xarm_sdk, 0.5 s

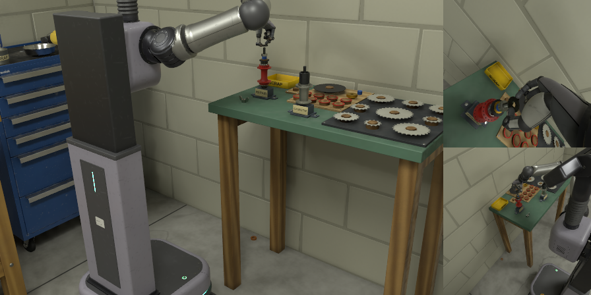R 513 -205 1057, 0 0 -100, 100 -2 0, 15, tips 14 18 92, 15 55 92, 5 38 53, -9 36 47. Base. Camera -960 -1235 1390, 70 60 -38, 64 -77 -3
arm.set_servo_cartesian([513.0, -205.4, 1057.2, -179.8, 0.0, 88.9])
arm.set_gripper_position(161)
arm.move_thumb(13.8, 18.2, 91.6)
arm.move_index(14.5, 54.6, 92.2)
arm.move_middle(5.0, 37.7, 53.1)
arm.move_ring(-9.0, 35.7, 46.8)
base.move(0.0, 0.0, 0.0)

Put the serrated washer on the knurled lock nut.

arm.set_servo_cartesian([515.1, -204.2, 1052.0, -180.0, 0.0, 89.1])
arm.set_gripper_position(0)
arm.move_thumb(13.5, 20.4, 89.5)
arm.move_index(15.7, 48.7, 89.9)
arm.move_middle(5.0, 37.8, 53.1)
arm.move_ring(-9.1, 35.7, 46.7)
base.move(-0.1, -0.1, 0.0)
